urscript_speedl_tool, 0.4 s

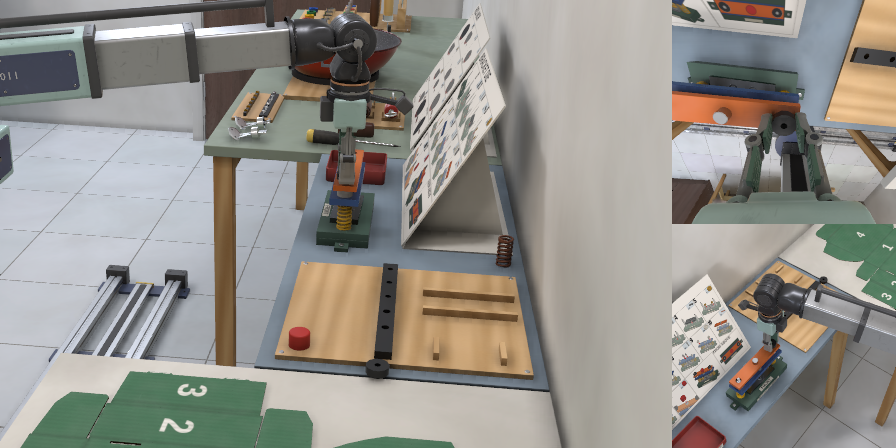R 38 556 1531, 0 100 0, 6 0 -100, 29. Camera 1487, 2 39 92, 100 -4 0

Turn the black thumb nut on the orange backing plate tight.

speedl(in_tool([-0.001, 0.001, 0.001, -0.01, 0.00, 2.11]), a=5)
rq_move(202)
